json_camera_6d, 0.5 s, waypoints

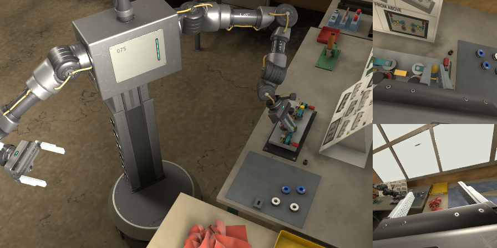R -402 126 1237, 96 21 -16, -26 75 -61, 110. L 447 13 1770, 59 74 33, -49 65 -57, 17. Camera 1435, -5 -68 -73
{"right": {"position": [-0.402, 0.126, 1.237], "rotation": [0.009, -0.633, -0.774, -0.265, 0.745, -0.612], "gripper": 0.110}, "left": {"position": [0.447, 0.013, 1.770], "rotation": [0.636, -0.179, -0.751, -0.494, 0.653, -0.574], "gripper": 0.017}}

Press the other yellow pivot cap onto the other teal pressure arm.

{"right": {"position": [-0.402, 0.126, 1.237], "rotation": [0.008, -0.633, -0.774, -0.265, 0.745, -0.612], "gripper": 0.110}, "left": {"position": [0.447, 0.020, 1.779], "rotation": [0.636, -0.178, -0.751, -0.494, 0.653, -0.574], "gripper": 0.000}}
